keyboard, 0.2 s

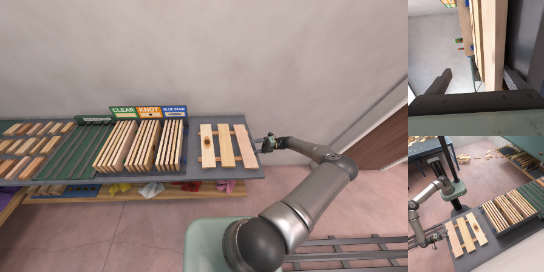R 295 678 516, -99 14 -6, 14 99 0, 96. Base. Camera 739, 0 74 67, 100 0 0

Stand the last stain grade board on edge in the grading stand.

> x40
